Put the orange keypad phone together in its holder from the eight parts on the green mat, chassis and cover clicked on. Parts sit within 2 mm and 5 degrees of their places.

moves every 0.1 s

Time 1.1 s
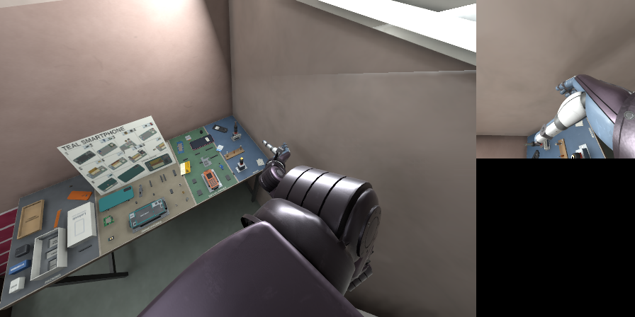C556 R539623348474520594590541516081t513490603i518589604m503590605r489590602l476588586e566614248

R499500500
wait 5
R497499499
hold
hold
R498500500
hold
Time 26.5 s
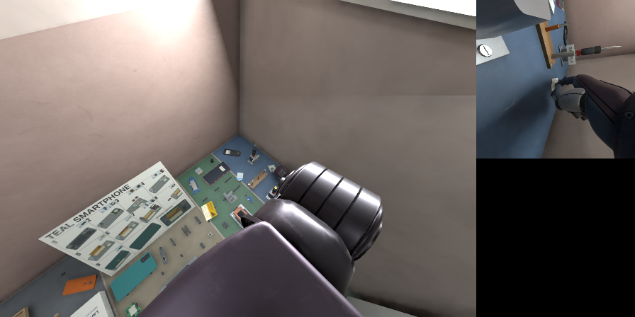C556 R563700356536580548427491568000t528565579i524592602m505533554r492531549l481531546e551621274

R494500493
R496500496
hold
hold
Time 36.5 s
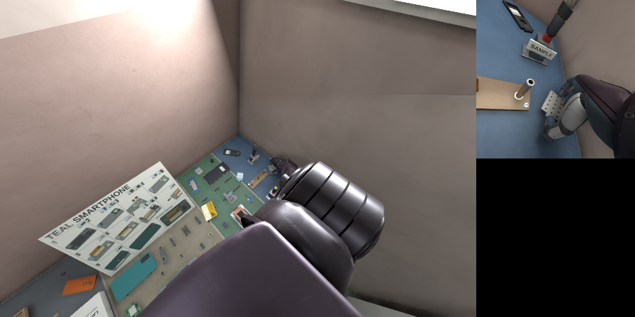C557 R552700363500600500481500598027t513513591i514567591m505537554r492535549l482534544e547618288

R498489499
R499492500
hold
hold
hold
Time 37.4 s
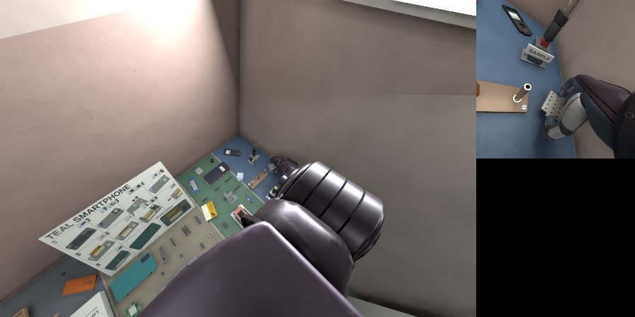C557 R552698363500600500481500598027t513513591i513567591m505537554r491535548l482534544e552617286

Re521489507
Re519488508
Re518487510
Re516487511
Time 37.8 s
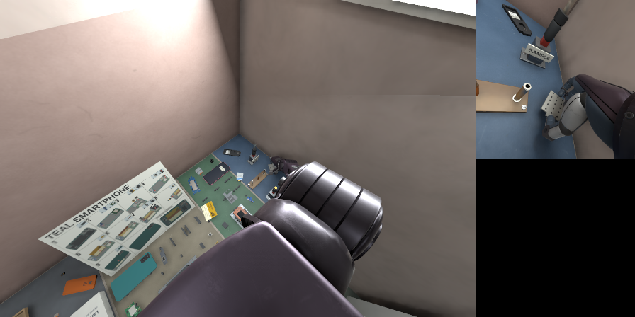C557 R552698363500600500481500598027t513513591i513567591m505537554r491535548l482534544e560613288

Re514487512
Re512488512
Re509489512
R498492499e512491504
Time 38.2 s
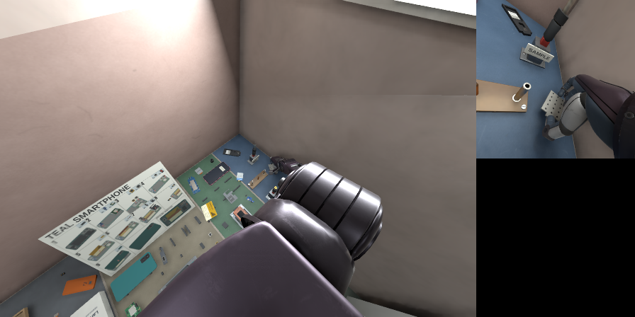C557 R552698363500600500481500598027t513513591i513567591m505537554r491535548l482534544e565608293

R498480499501499500500e517492492
R488473492505497499500
R475471483512495498500
R466477471518493497500
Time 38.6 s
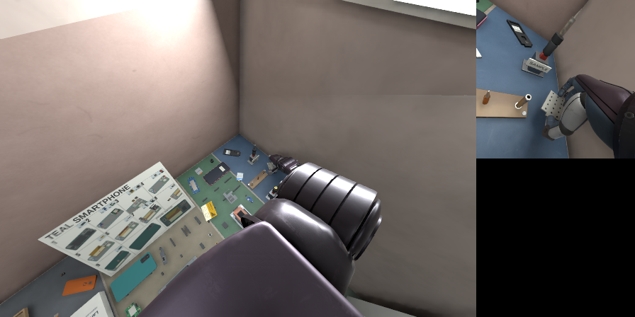C557 R548689360501600507477493597027t513513591i513567591m505537554r491535548l482534544e569609282

R464485461522492496500
R466493453520491496500
R470497450514491497500
R474499448507490498500
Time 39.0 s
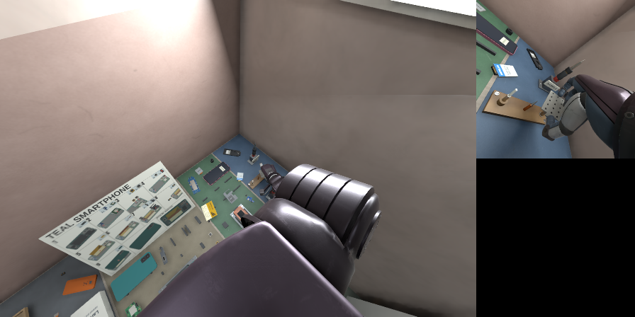C556 R535684345503595532465471589027t513513591i513567591m505537554r491535548l482534544e561617255

R477499447502489498500
R479499446500488499500
R480498445500488499500
R480499445498488500500
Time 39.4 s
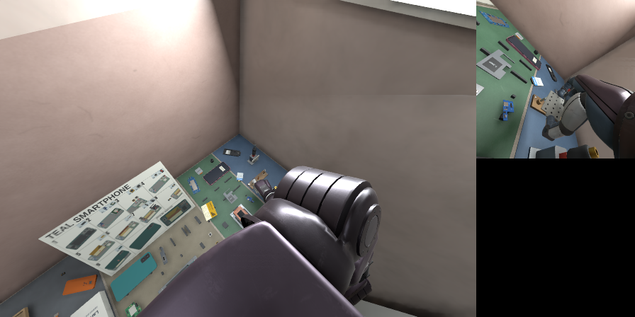C556 R526684323500594534451470582027t513513591i513567591m505537554r491535548l482534544e562613239

R481499447495489501500
R481500448489489502500
R481502450481489501500
R483508454477489500500
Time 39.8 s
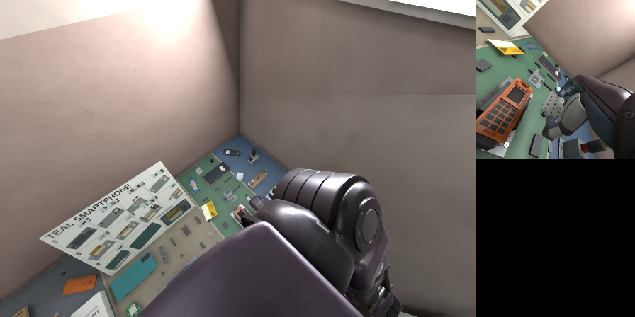C556 R519684302494598520439480577027t513513591i513567591m505537554r491535548l482534544e569606233

R485517461477491500500
R490524472482493499500
R495525487490496499500
R498519497496498499500
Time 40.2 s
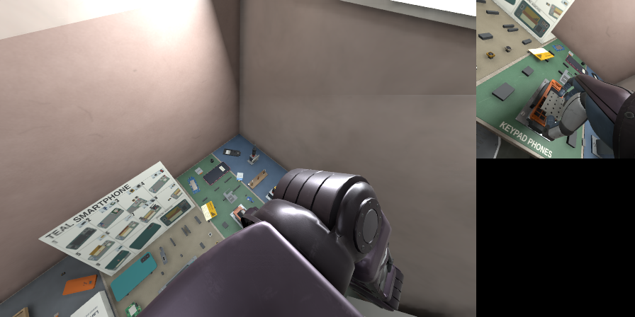C556 R515692289494600496431499573027t513513591i513567591m505537554r491535548l482534544e574606242

R499510501
hold
hold
hold
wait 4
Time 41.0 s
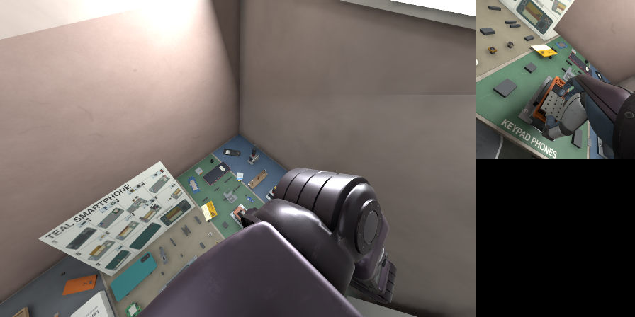C556 R515694289494600495431500572027t513513591i513567591m505537554r491535548l482534544e573607244

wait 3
R499503499
R499506499
R499505499
R499503500
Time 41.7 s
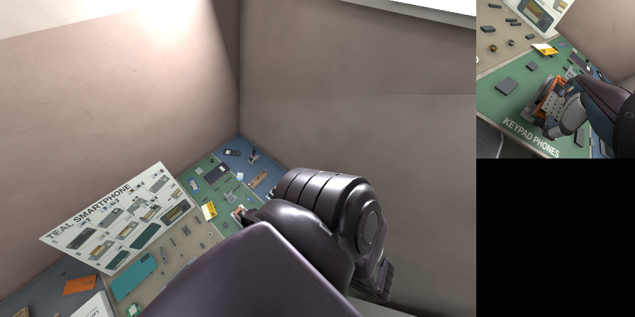C556 R515696288494600495431500572027t513513591i513567591m505537554r491535548l482534544e573608244

hold
hold
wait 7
R498499500
hold
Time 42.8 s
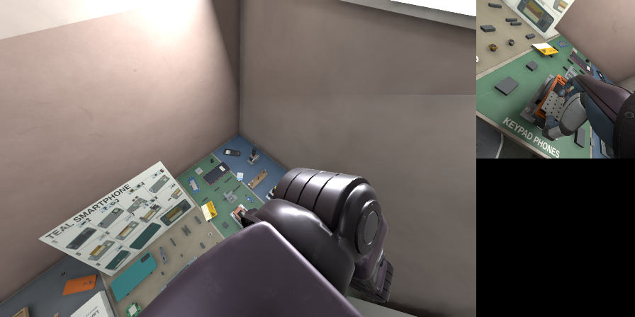C556 R515696288494600495431500572027t513513591i513567591m505537554r491535548l482534544e573608244

hold
R499501501
hold
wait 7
R499499499
